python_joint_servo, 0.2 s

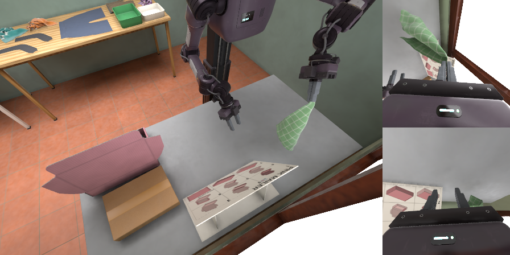R joints -26 1 12 121 -46 -60 20, 401 -205 145, 48 18 -86, -32 95 2, 43. L joints 78 35 -76 109 -62 -32 50, 552 -5 377, 57 -38 -73, 78 -5 63, 2. Torso joints 871. Base. Camera 774 -606 885, -52 22 -83, 45 89 -4
right.servo_j([-0.447, 0.019, 0.216, 2.117, -0.809, -1.046, 0.345])
right.gripper.move(0.043)
left.servo_j([1.354, 0.615, -1.320, 1.909, -1.081, -0.553, 0.864])
left.gripper.move(0.002)
torso.move(0.871)
base.move(0.000, 0.000, 0.000)

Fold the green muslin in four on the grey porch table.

right.servo_j([-0.455, 0.041, 0.211, 2.105, -0.825, -0.955, 0.292])
left.servo_j([1.358, 0.597, -1.313, 1.919, -1.154, -0.621, 1.023])
left.gripper.move(0.000)
